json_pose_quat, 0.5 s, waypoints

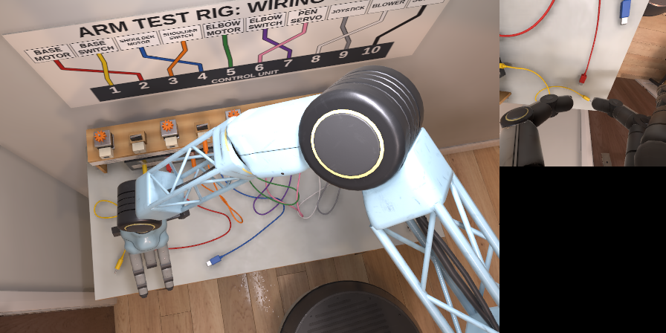R 555 545 134, -4 20 -98, -100 -1 4, 30, tips 0 -28 158, 30 124 157, 0 25 160, -30 125 157. Base. Camera 362 338 1157, 28 -8 -96, -27 -96 0
{"arm": {"position": [0.555, 0.545, 0.134], "rotation": [0.058, -0.706, 0.701, 0.086], "gripper": 0.030, "thumb": [0.000, -0.028, 0.158], "index": [0.030, 0.124, 0.157], "middle": [0.000, 0.025, 0.160], "ring": [-0.030, 0.125, 0.157]}, "base": [0.000, 0.000, 0.000]}

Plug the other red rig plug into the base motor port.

{"arm": {"position": [0.546, 0.554, 0.037], "rotation": [0.056, -0.716, 0.690, 0.091], "gripper": 0.029, "thumb": [0.000, -0.027, 0.158], "index": [0.030, 0.125, 0.157], "middle": [0.000, 0.024, 0.160], "ring": [-0.030, 0.124, 0.157]}}
